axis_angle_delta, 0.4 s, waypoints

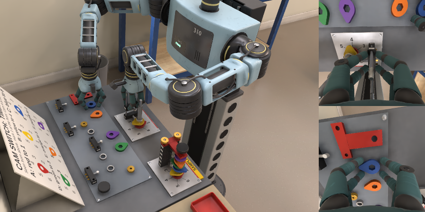R 413 -210 20, 0 0 -100, -98 21 0, 35, tips 19 -25 131, 19 25 131, -19 26 131, -19 -25 131. L 310 -66 76, 0 0 -100, -12 -99 0, 14, tips 19 15 131, 19 -15 130, -19 -14 131, -19 15 131. Camera 853 699 887, -50 -56 -65, -79 60 9

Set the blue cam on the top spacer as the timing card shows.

right position: 0.0 0.0 -0.2; rotation: 0.99 0.07 -0.16 0.1; thumb: -0.1 0.2 0.0; index: 0.0 -0.2 0.0; middle: 0.0 -0.3 0.0; ring: 0.0 0.3 0.0
left position: 0.0 0.0 -0.8; rotation: -0.92 -0.29 -0.27 0.1; gripper: 0.0; thumb: 0.0 -0.5 -0.1; index: 0.0 0.7 -0.3; middle: 0.0 0.9 -0.3; ring: 0.0 -0.8 -0.3
